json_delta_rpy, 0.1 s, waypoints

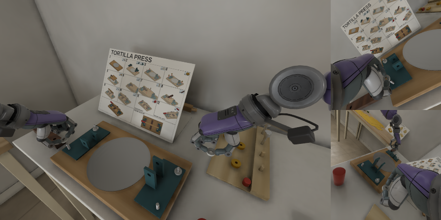R 442 -28 132, 1 -1 -100, 5 100 -1, 7, tips 18 31 107, 18 62 108, 6 44 65, -10 42 58. L 421 428 73, 0 0 -100, -97 24 0, 7, tips 18 -30 107, 18 -61 108, 6 -44 64, -10 -42 58. Base. Camera 178 22 444, 78 20 -59, 25 -97 0

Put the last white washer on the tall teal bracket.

{"right": {"position": {"x": -86.3, "y": 77.0, "z": -5.0}, "rotation": {"roll": 0.1, "pitch": 0.3, "yaw": 24.9}, "grip": 0.00, "thumb": {"thumb_x": -0.2, "thumb_y": 2.3, "thumb_z": -1.6}, "index": {"index_x": 1.1, "index_y": -4.0, "index_z": -1.8}, "middle": {"middle_x": 0.0, "middle_y": 0.0, "middle_z": 0.7}, "ring": {"ring_x": 0.0, "ring_y": -0.8, "ring_z": 0.6}}, "left": {"position": {"x": 0.0, "y": 0.6, "z": -0.1}, "grip": 0.00, "thumb": {"thumb_x": -0.1, "thumb_y": -2.4, "thumb_z": -1.5}, "index": {"index_x": 0.6, "index_y": 4.0, "index_z": -1.6}, "middle": {"middle_x": 0.0, "middle_y": -0.1, "middle_z": 0.0}, "ring": {"ring_x": 0.0, "ring_y": 1.7, "ring_z": 1.2}}, "base": {"forward": 0.1, "left": -0.1, "turn_left": 0.0}}
